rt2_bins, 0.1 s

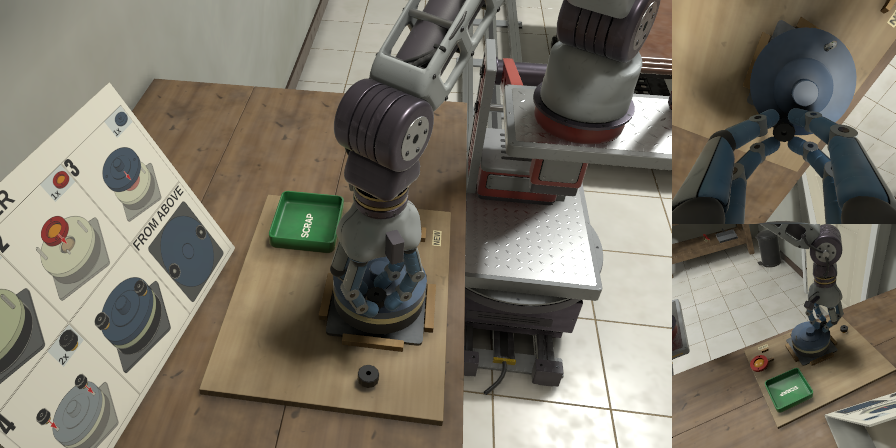R 834 -319 89, 0 1 -100, -47 88 1, 9, tips 18 -13 146, 18 13 146, -18 12 146, -18 -13 146. Base. Camera 1399 -283 720, -73 -11 -67, -15 99 0

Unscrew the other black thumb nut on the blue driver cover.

0 128 128 128 128 128 84 228 128 128 128 128 128 128 128 128 128 128 128 128 128 128 128
